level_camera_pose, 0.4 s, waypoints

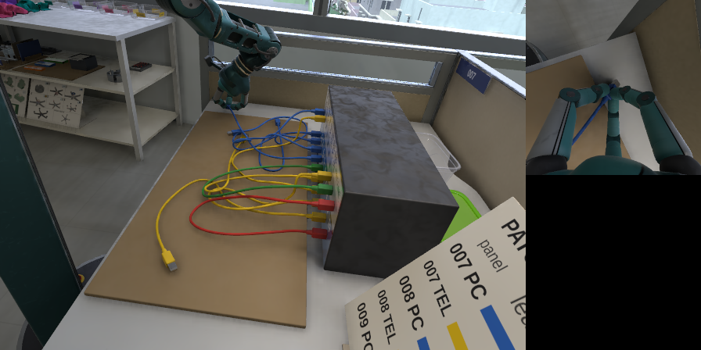R -78 405 974, -18 84 51, 84 -14 52, 6, tips 0 -16 152, 3 2 149, -13 7 152. Base. Camera 442, 4 57 82, 100 -7 0
R480601494482584551584486552006t500500500i500500500m500500500 B500500500

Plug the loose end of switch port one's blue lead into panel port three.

R481595493484583554585484550000t500508496m510492494
